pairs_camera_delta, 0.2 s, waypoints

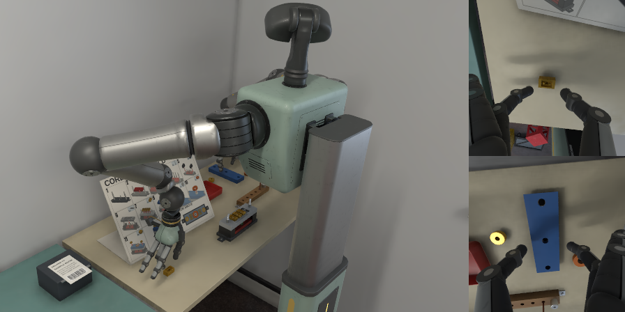R -35 42 2104, -5 88 48, 60 -36 71, 66, tips 0 -43 145, 23 101 131, 0 41 147, -23 102 130. L -213 340 1468, -9 91 41, 55 -30 78, 44, tips 0 32 145, 23 -103 129, 0 -30 147, -23 -101 131. Base. Camera 1018, 8 -90 -44

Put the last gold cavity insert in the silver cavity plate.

R: position x=+0 y=+0 z=+0 grip=+1 thumb thumb_x=+0 thumb_y=+0 thumb_z=+0 index index_x=+0 index_y=+2 index_z=-2 middle middle_x=+0 middle_y=+0 middle_z=+0 ring ring_x=+0 ring_y=+1 ring_z=-1 | L: position x=-2 y=+1 z=-1 rotation rx=-0.2 ry=+0.7 rz=+0.0 grip=+1 thumb thumb_x=+0 thumb_y=+0 thumb_z=+0 index index_x=+0 index_y=+1 index_z=+1 middle middle_x=+0 middle_y=+0 middle_z=+0 ring ring_x=+0 ring_y=-2 ring_z=-2 | base forward=+0 left=+0 turn_left=+0.0
